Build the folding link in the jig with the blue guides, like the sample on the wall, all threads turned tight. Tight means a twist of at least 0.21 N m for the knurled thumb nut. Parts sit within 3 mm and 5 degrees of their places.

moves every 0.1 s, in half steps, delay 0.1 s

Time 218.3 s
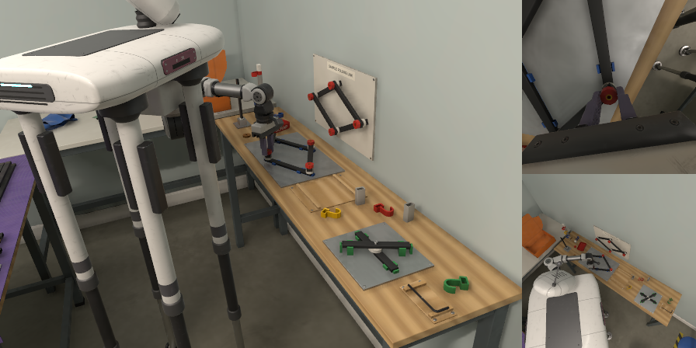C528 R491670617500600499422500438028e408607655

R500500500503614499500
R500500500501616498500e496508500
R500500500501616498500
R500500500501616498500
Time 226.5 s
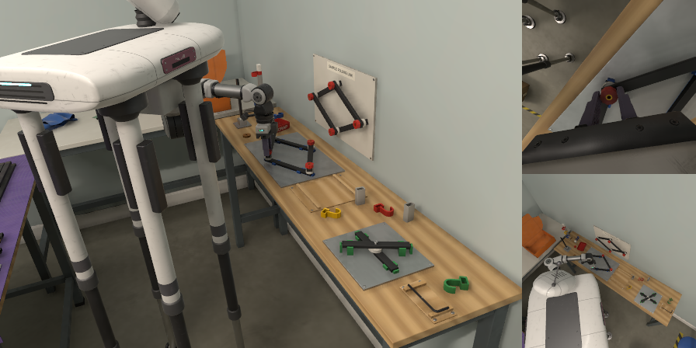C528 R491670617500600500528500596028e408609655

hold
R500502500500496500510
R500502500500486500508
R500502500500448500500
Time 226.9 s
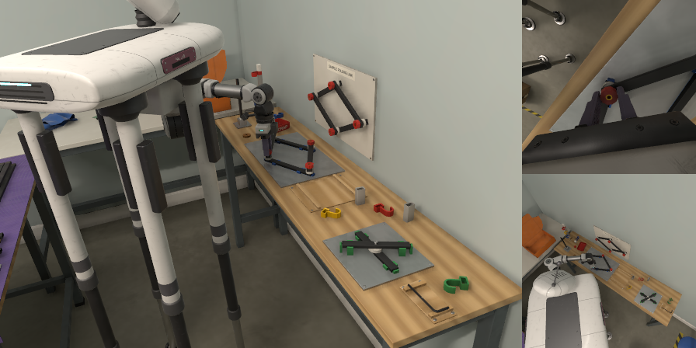C528 R491670617500600500525500597028e408609655

R500502500500408500500
R500502500499386502500e504502500
R500500500499384502500
R500500500500386500500
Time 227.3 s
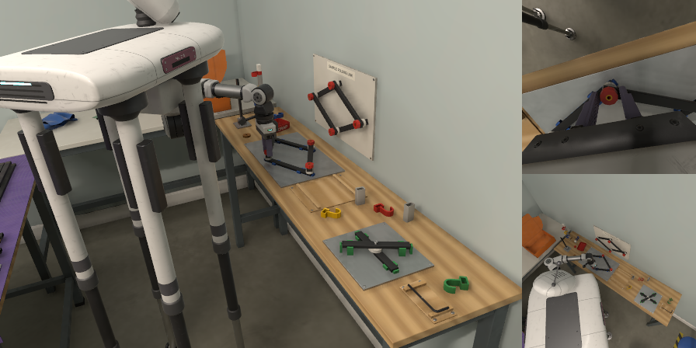C528 R491670617499600500452500588036e408609655

R500500500500386500500
R500498500498386499500e498506499
R500498500498386499500
R500500500497386501500
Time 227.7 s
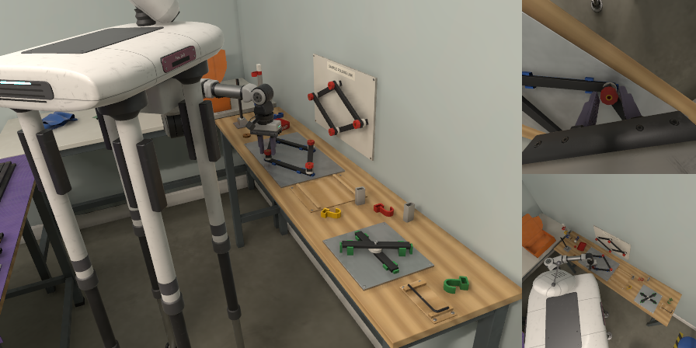C528 R491670617500600500403500523036e408609655

R500500500499384502500
R500500500500384500500e503504499
R500500500500386500500
R500500500498386499500
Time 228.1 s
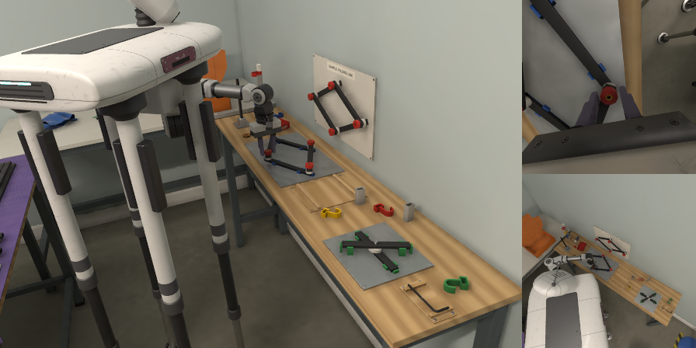C528 R491670617500600500418500443036e408609655

R500500500498386499500
R500500500499386502500e499504502
R500500500499386502500
R500500500500386500500
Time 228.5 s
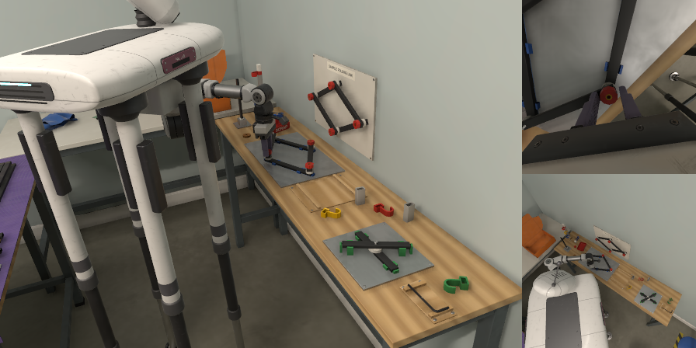C528 R491670617500600500488500401036e408610655

R500500500500386500500
R500500500498386499500e500506500
R500500500498386499500
R500500500500386500500
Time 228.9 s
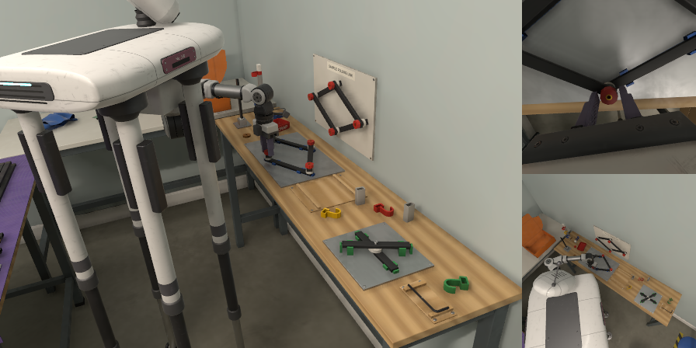C528 R491670617500600500566500425036e408610655

R500500500499386502500e502504501
R500500500497386501500
R500500500498386499500
R500500500500386500500
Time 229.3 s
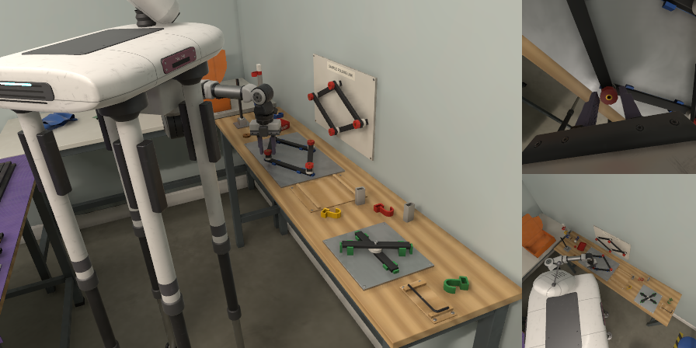C528 R491670617500600500600500499036e408610655

R500500500499394502500e502504501
R500500500499432502500
R500500500500474500500
hold
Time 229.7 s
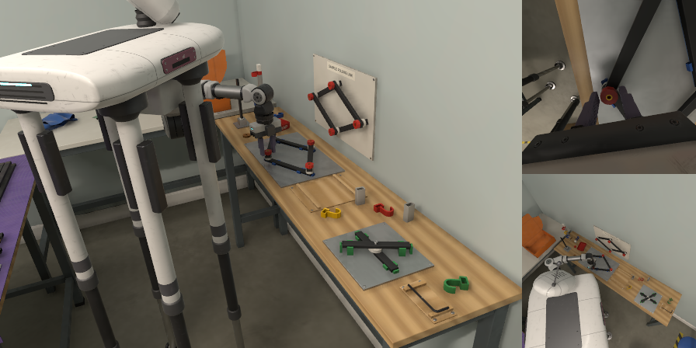C528 R491670617500600500588500548036e408611655

hold
R500500500500500500463
hold
hold
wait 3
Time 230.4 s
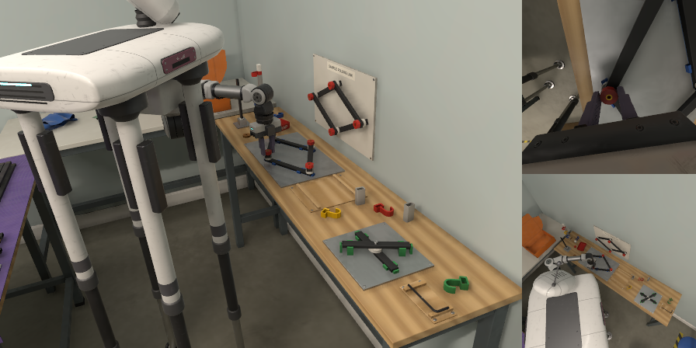C528 R491670617500600500587500548029e408611655

R500500500500508500500
R500500500500548500500
R500500500500590500500
R500500500500612500500
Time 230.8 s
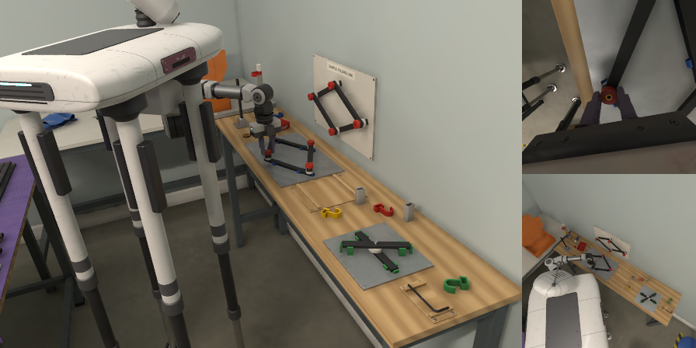C528 R491670617500600500596500527029e408610655

R500500500503616499500
R500500500503616499500
R500500500501616498500e500504500
R500500500500616500500
